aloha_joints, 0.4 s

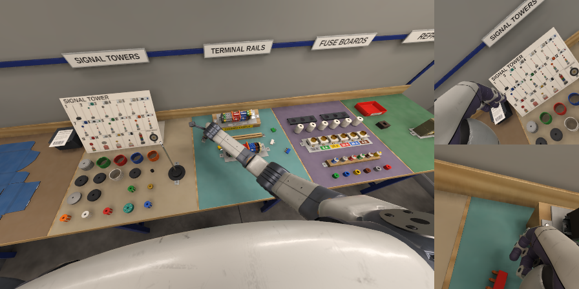R joints 35 4 -43 63 0 -53 71, 674 -18 28, 13 31 -94, 94 -34 2, 28, tips 16 17 108, 16 76 107, 6 44 74, -10 40 66, -21 39 59. L joints -44 83 90 108 92 -99 12, 378 506 522, 0 0 -100, -100 0 0, 96, tips 15 12 123, 21 -106 124, 4 -106 125, -13 -107 122, -28 -104 102. Torso joints 821. Base. Head -9 54. Camera 122 -11 702, 58 -9 -81, -15 -99 0
[-0.762, 1.450, 1.576, 1.892, 1.605, -1.735, 0.202, 1.00, 0.015, 0.012, 0.123, 0.021, -0.106, 0.124, 0.004, -0.106, 0.125, -0.013, -0.107, 0.122, -0.028, -0.104, 0.102, 0.616, 0.063, -0.748, 1.094, -0.006, -0.931, 1.232, 0.29, 0.016, 0.017, 0.108, 0.016, 0.076, 0.107, 0.006, 0.044, 0.074, -0.010, 0.040, 0.066, -0.021, 0.039, 0.059, 0.821, 0.000, 0.000, 0.000, -0.149, 0.950]

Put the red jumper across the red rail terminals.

[-0.762, 1.450, 1.575, 1.892, 1.605, -1.735, 0.203, 1.00, 0.015, 0.012, 0.123, 0.021, -0.106, 0.124, 0.004, -0.106, 0.125, -0.013, -0.107, 0.122, -0.028, -0.104, 0.102, 0.610, 0.032, -0.750, 0.974, -0.044, -0.827, 1.256, 0.30, 0.017, 0.017, 0.107, 0.016, 0.077, 0.107, 0.006, 0.044, 0.075, -0.010, 0.040, 0.066, -0.021, 0.039, 0.060, 0.821, 0.000, 0.000, 0.000, -0.146, 0.950]
